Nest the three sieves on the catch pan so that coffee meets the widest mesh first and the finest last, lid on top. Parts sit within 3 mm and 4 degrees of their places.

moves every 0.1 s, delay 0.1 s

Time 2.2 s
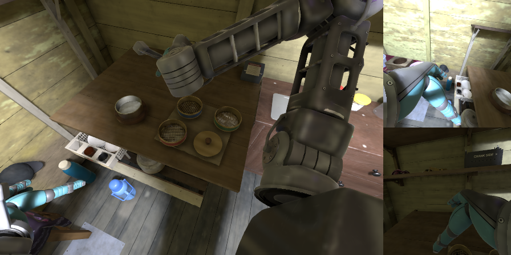C557 R480568358453568555547467582096t515488623i521606624m504606625r487607622e574531342 L424585266501577564600495504096t515512623i521394624m504394625r487393622e423577154 E433556

hold
B500500497
B500500490
B500500479
B500500468
B500500457
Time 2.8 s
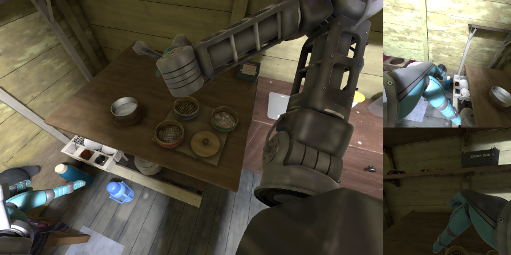C557 R480568358453568555547467582096t515488623i521606624m504606625r487607622e572531343 L424585266501577564600495504096t515512623i521394624m504394625r487393622e424577152 E433556

B500500447
B500500439
B500500431
B500500425
B500500420
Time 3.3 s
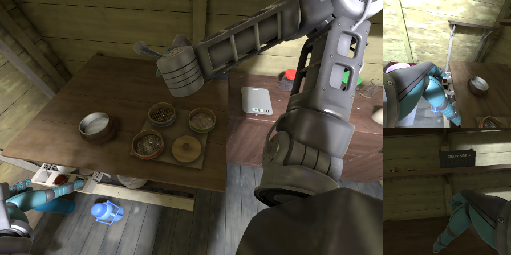C557 R480568358452568555547467582096t515488623i521606624m504606625r487607622e574531342 L424585266501577564600495504096t515512623i521394624m504394625r487393622e423577154 E433556

B500500417
B500500415
B500500414
B500500415
B500500417
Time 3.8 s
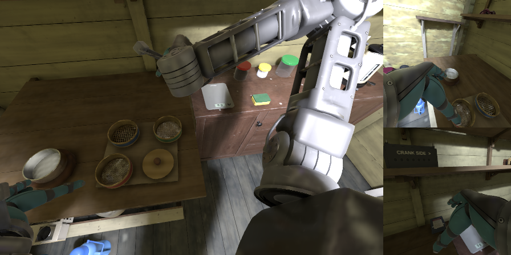C557 R480568358452568555547467582096t515488623i521606624m504606625r487607622e575531342 L424585266501577564600495504096t515512623i521394624m504394625r487393622e423577154 E433556

B500500421
B500500426
B500500433
B500500441
B500500450
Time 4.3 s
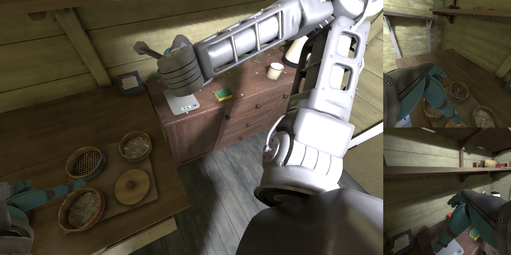C557 R480568358452568555547467582096t515488623i521606624m504606625r487607622e572531343 L424585266501577564600495504096t515512623i521394624m504394625r487393622e424577152 E433556

B500500459
B500500470
B500500481
B500500492
hold
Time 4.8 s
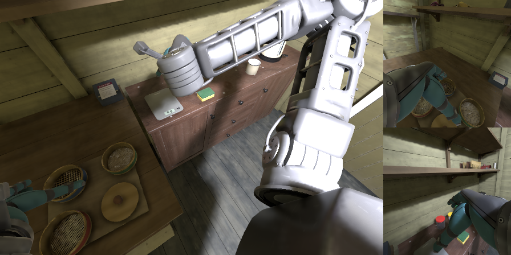C557 R480568358452568555547467582096t515488623i521606624m504606625r487607622e574531342 L424585266501577564600495504096t515512623i521394624m504394625r487393622e423577154 E433556

hold
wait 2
E502500
E515500
E540500
E573500
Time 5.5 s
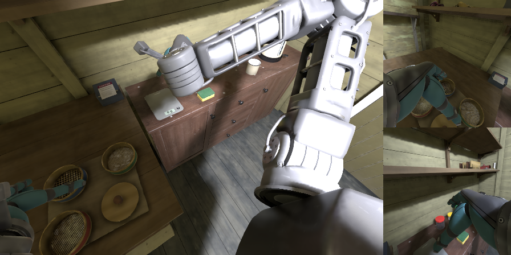C557 R483568359454568557549467580096t515488623i521606624m504606625r487607622e577531340 L425585268503577564600495502096t515512623i521394624m504394625r487393622e421577156 E434556

E606500
E634500
E653500
E662500
E659500
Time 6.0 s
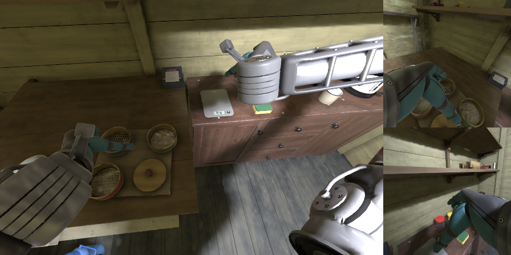C557 R568568341499568573589467532096t515488623i521606624m504606625r487607622e629531268 L465585306542577548579495439096t515512623i521394624m504394625r487393622e392577221 E473556

E645500
E622500
E590500
hold
hold
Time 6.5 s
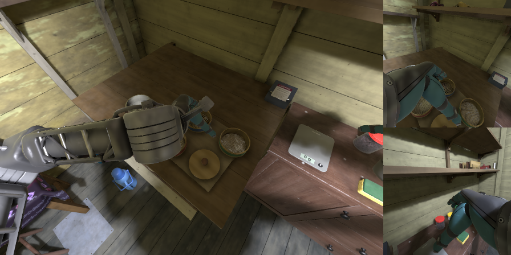C557 R617568285539568561592467478096t515488623i521606624m504606625r487607622e629531190 L513585313562577517533495406096t515512623i521394624m504394625r487393622e405577281 E506556

hold
hold
hold
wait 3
Lt500504499i500495498m500498499
Lt498512494i500487493m500491495r500495497
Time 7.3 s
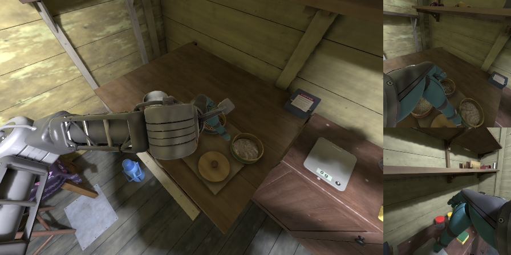C557 R620568279543568559590467473096t515488623i521606624m504606625r487607622e626531183 L517585312562577514527495404096t515513623i521393624m504393625r487393622e408577286 E509556

Lt501518489i500481488m500485490r500486492
Lt501518487i500482487m500484489r500484489
Lt502513489i500487489m500485489r500484488
Lt499506494i500493492m500490492
Lt497502497i500497495r500493494
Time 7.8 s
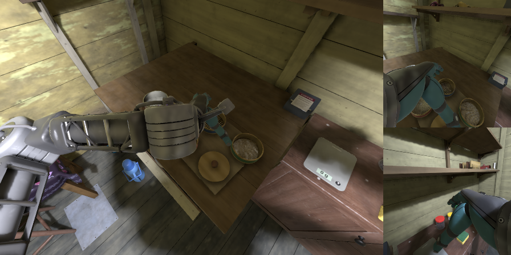C557 R620568279543568559590467473096t515488623i521606624m504606625r487607622e626531183 L517585312562577514527495404096t515536607i521371608m504370609r487371607e408577286 E509556

Lt499501499i500499498
L501502500
L507508502500501502500
L515516504500502503500
L525527506500502505500
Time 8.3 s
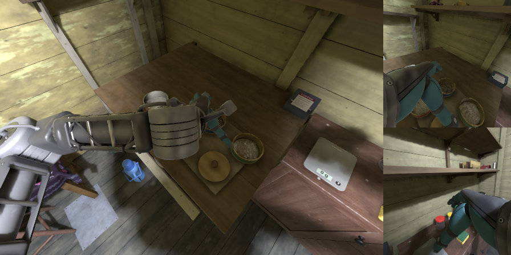C557 R620568279543568559590467473096t515488623i521606624m504606625r487607622e626531183 L520588313561578513526496404096t515536607i521370607m504369608r487369604e411578287 E509556

L533537508500503507500
L538542509500504508500e538509506
L539543510500504509500e537506505
L539543510500504509500
L539543510500504508500
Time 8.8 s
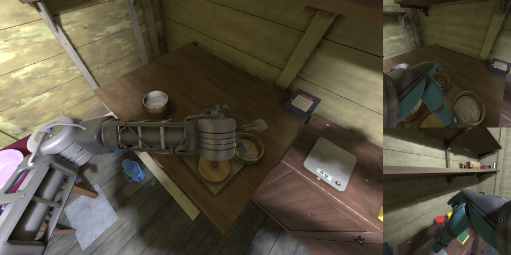C557 R620568279543568559590467473096t515488623i521606624m504606625r487607622e626531183 L537609317550586509521498402096t515537607i521370607m504369608r487369604e429582290 E509556

L539543509500504508500
L537542509500504508500
L533537508500503507500e538506495
L528531507500503506500
L520522505500502504500
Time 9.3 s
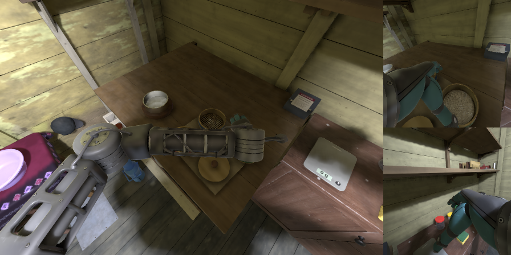C557 R620568279543568559590467473096t515488623i521606624m504606625r487607622e626531183 L554628322538592505514500401096t515537607i521370607m504369608r487369604e448586288 E509556

L513514503500501502500
L506507502500500501500
hold
hold
L500501499
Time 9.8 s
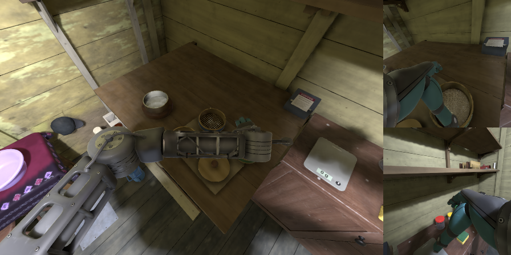C557 R620568279543568559590467473096t515488623i521606624m504606625r487607622e626531183 L558632323536593505514500401096t515537607i521370607m504369608r487369604e453587287 E509556

L501508498
L503517497
L504524498
L503526499t500496504i500506505m500506505r500506505
L501522499t500488509i500512510m500512510r500512510e502508497
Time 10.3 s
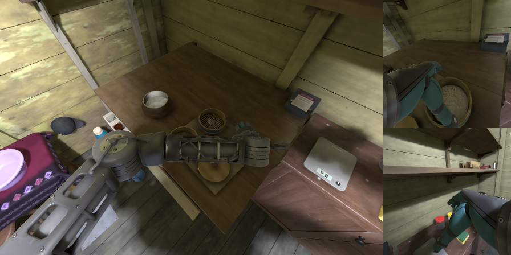C557 R620568279543568559590467473096t515488623i521606624m504606625r487607622e626531183 L559641322536593505514500401096t515536608i521372608m504371609r487370606e454592285 E509556

L500517499t500488509i500512510m500512510r500512510e500505498
L500508500t500491507i500512509m500512509r500512509
Lt500498502i500510506m500509506r500509506
Lt499500499i499504501m500500499r500504502
Lt499498499m500498497
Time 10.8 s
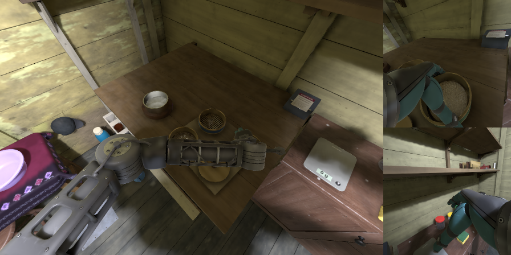C557 R620568279543568559590467473096t515488623i521606624m504606625r487607622e626531183 L559645322536593505514500401096t516529614i522384619m504384621r487387618e454593285 E509556

Lt499494502i499507502m500503500r500502501
Lt498491505i499508504m500506503r500501500
L499500500t497494503i499509505m500507503r501503501
Lt497493503i499510504r501504501
Lt498492503r501503501
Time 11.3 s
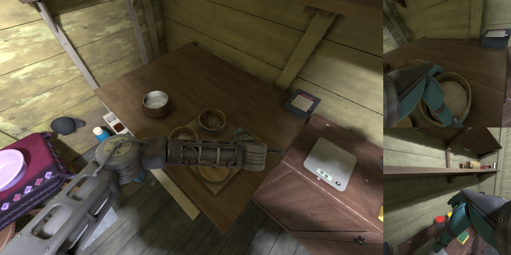C557 R620568279543568559590467473096t515488623i521606624m504606625r487607622e626531183 L559645322536593505514500401096t516523617i522384618m504384620r488386617e454593285 E509556

Lt498492503i499511504m501507502
hold
L500496500t497490503i499512505r500504501
L500486500500498500500
L496473503500496500500t497489504i499514505m500509502
L489461508500493500500e494481506
L475463515500491500500t498487504i498515505r501505502
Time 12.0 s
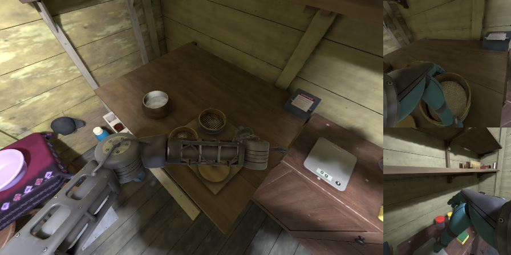C557 R620568279543568559590467473096t515488623i521606624m504606625r487607622e626531183 L558638322536593506517500401096t515523617i522384619m504384620r487386617e454589286 E509556

L463474523500491500500t499485505m501509502
L453489528500491500500
L450495531500491500500t498484505i498516505m501510502r501506502e463495506
L450498531500492500500t498482505
L451497531500492501500
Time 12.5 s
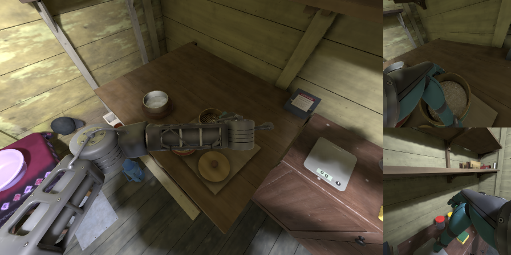C557 R620568279543568559590467473096t515488623i521606624m504606625r487607622e626531183 L538628335535593512533500406096t515523617i521385619m504384620r487386618e437585289 E509556

L450499530500492501500t498481506i498517506m501511503r501506502
L451498530500492500500t498480506i498518506r501507502e467497499
L450498531500492500500e468495498
L451497531500492500500t498477506i498519506m502512502e470495497
L451497531500491500500e473498496
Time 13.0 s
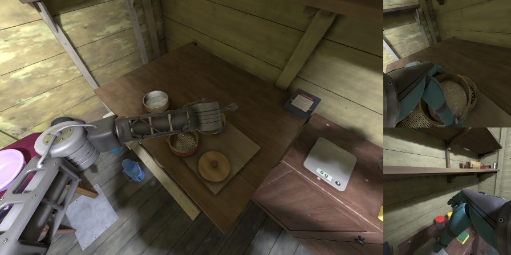C557 R620568279543568559590467473096t515488623i521606624m504606625r487607622e627531183 L512628350532593517545500411096t516522617i521385619m504384621r487386618e420585288 E509556

L450497531500491501500t497475507i498520506m502513502e474497495
L450497531500492501500e477498495
L450497531501492500500t498473507i498522506r501508503e478497495
L451498531501492500500e481498495
L451498531500492500500t498471508m501514503e483497495
